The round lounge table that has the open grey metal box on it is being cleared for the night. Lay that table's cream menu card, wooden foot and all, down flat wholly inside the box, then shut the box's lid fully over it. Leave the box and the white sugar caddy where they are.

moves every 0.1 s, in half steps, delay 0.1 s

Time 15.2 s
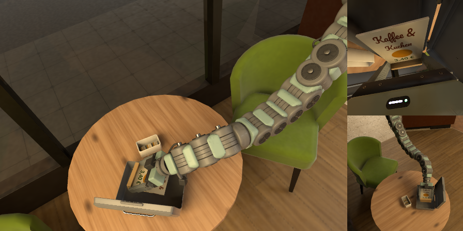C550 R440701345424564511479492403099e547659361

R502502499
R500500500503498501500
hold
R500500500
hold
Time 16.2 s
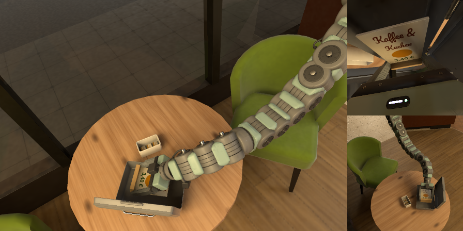C550 R441705344421561513484501401099e549661360

R502546499
R502544499
R502536499
R499522498
R500516500
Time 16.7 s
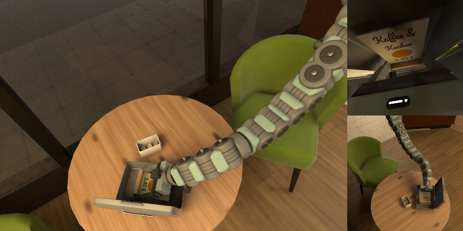C550 R441715344421560512484500401099e549665360

R502510504500500500510
hold
hold
hold
R500502500
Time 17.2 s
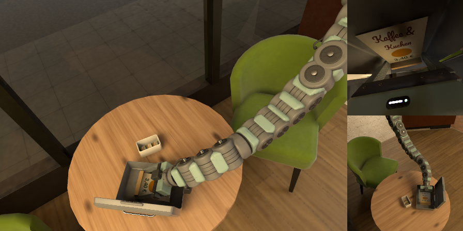C550 R441717344421560512484500401109e549665360

R500502500
hold
hold
R500490500
R500478500
R500462500
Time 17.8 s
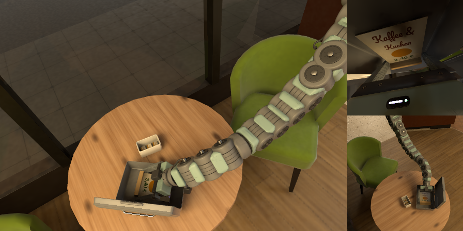C550 R441717344421560512484500401109e549665360

R499444498499500498460
R495422491496500497460
R496410488495502498460
R495400482490502498500
R500402478489504497460
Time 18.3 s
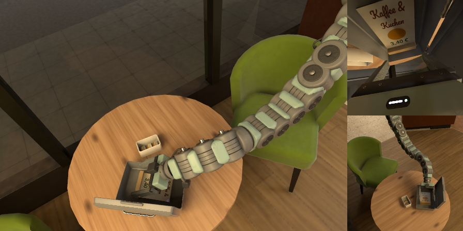C550 R441700343422561511484497401102e548660360

R499398471488502495500
R502404465488502495500
R504408460488502495500
R507412444488500495500
R510430429488498495500
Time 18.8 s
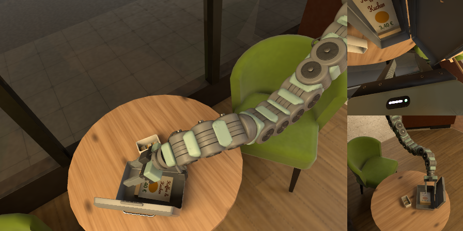C550 R442675336424565505482487402063e544646355

R512450419490498494500
R512468419493498495500
R511482426493496495500
R512498444495496496500
R506498463
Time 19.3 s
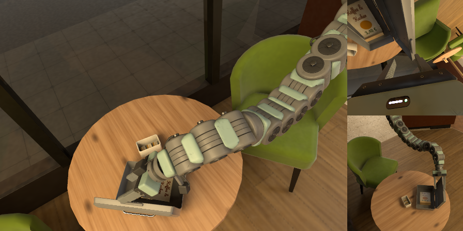C550 R445663316428569498484480403062e543631345

R502504483499498498500
R502502495
hold
hold
hold
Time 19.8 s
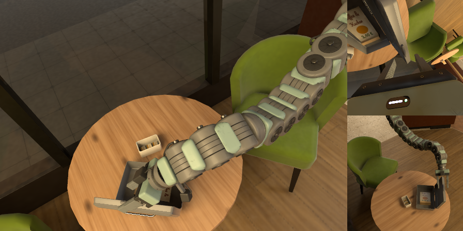C550 R446663311428570497485479403062e542629343

R500508500
R499518498498500501500
R499532494497500499500
R500542496496498500500
R502544504493498499500
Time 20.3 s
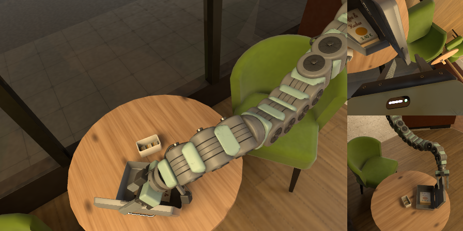C550 R445667310428570496485478404062e543631343

R505540518491498500500
R505522536488500502500
R508510550485500501500
R512508570484502499500
R512510579485502501500
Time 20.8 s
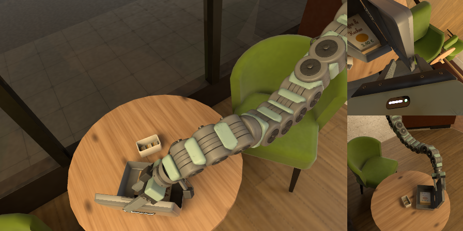C550 R446674314428569489486470406063e545642351

R511516578483502502500
R512520575481500503500
R511524573479500504500
R511532569479500504500
R510536562481500503500
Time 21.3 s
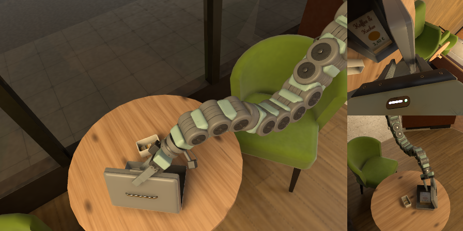C550 R450677334427564478486455412063e551656369

R509540556481502503500
R505538549482502505500
R505542540484500504500
R506540533486500503500
R504538529488502502500
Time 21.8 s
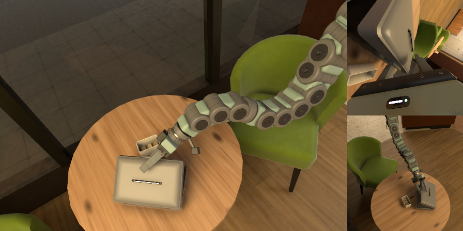C550 R452688350424557468488439422063e558669383

R505542527490502503500
R504538525490502503500
R504530525492500502500
R505522527494500501500
R503514528495502503500
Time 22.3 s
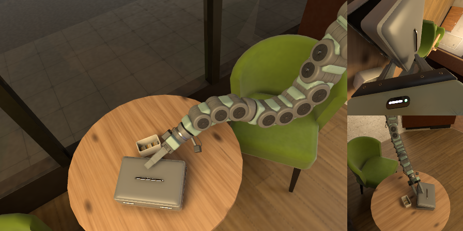C550 R453697356423552464488432428063e563676391

R503506523
R502500517498500501500
R501498511498500501500
hold
hold
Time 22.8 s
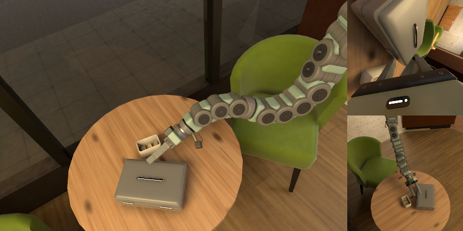C550 R454700362422550462489429431062e565679395

R498498501
hold
hold
R500494504500500500540
R501484511501500502540
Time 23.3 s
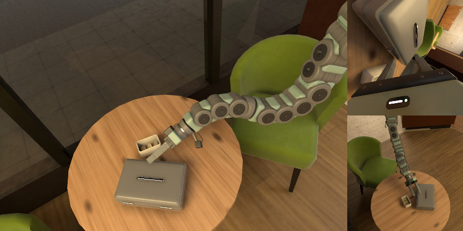C550 R454700363422550462488429431062e565679395

R504470521501502502540
R506458529500502500540
R504442534500500500540
R502428535501500502535
R502428530501502502500
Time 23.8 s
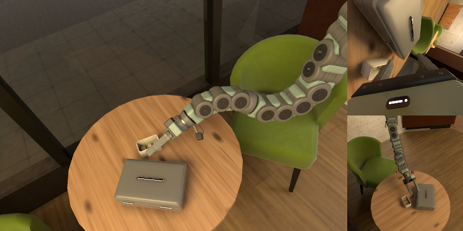C550 R455690368421549463489429431084e564677398

R501436524501502502500
R500450518
R501470511
R502488504
hold
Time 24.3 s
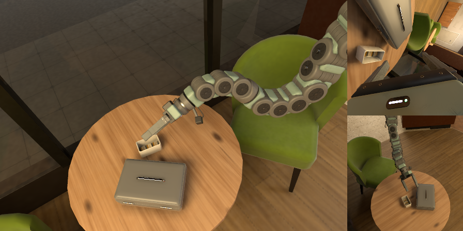C550 R455676374420548464489429430110e561671401

hold
hold
hold
hold
hold
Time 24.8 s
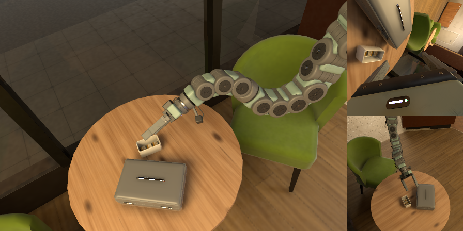C550 R456675374420548464489429430110e561670401

hold
hold
hold
hold
hold
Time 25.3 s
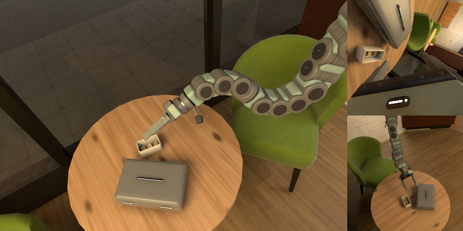C550 R456675374420548464489429430110e561670401

done
